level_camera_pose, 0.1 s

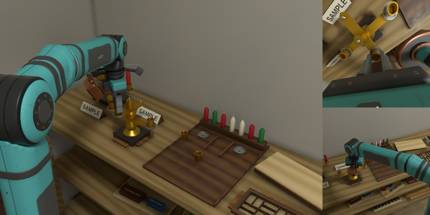R -165 622 1058, 0 100 0, 40 0 -92, 25. Camera 782, -1 51 86, 100 2 0
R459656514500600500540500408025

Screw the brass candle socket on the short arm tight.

R459656515500600500482500402000
